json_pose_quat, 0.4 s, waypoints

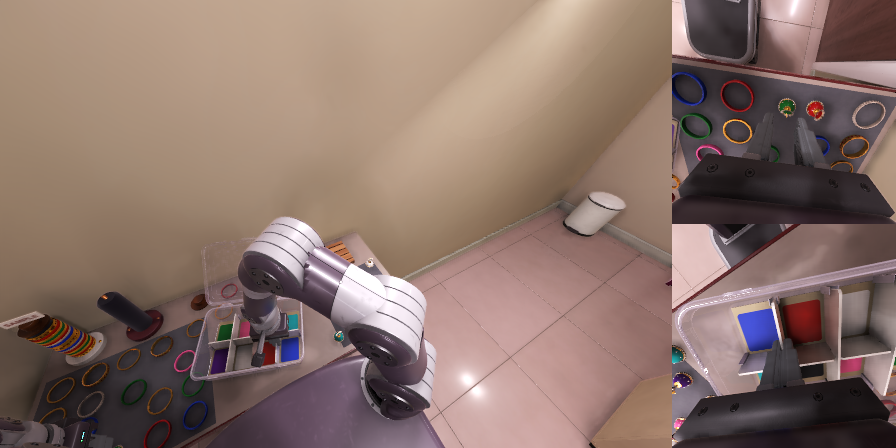R 308 18 896, 0 0 -100, 30 95 0, 2. L 246 430 927, -1 -1 -100, 3 100 -1, 31. Base. Camera 13 -35 1615, 64 -32 -70, -44 -90 0
{"right": {"position": [0.308, 0.018, 0.896], "rotation": [0.001, 0.152, 0.988, 0.002], "gripper": 0.002}, "left": {"position": [0.246, 0.430, 0.927], "rotation": [0.003, -0.014, -1.000, 0.003], "gripper": 0.031}, "base": [0.000, 0.000, 0.000]}

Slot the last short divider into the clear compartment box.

{"right": {"position": [0.308, 0.018, 0.891], "gripper": 0.000}, "left": {"position": [0.246, 0.434, 0.912], "rotation": [0.004, -0.014, -1.000, 0.003]}}
